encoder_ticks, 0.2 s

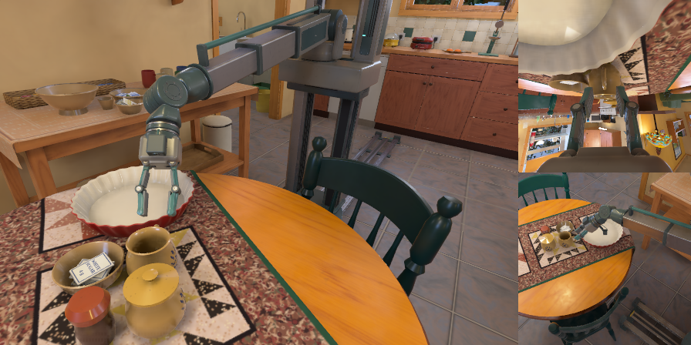R joints -3 81 197 184 34 -48 -53, 1003 141 838, 54 44 -71, -64 77 -1, 38. Torso joints 647. Camera 1272 537 1155, -74 -49 -47, -57 82 4
2016,2965,197,184,2437,1505,1447,38,647

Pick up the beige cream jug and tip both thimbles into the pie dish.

2011,2952,203,190,2440,1519,1444,38,647
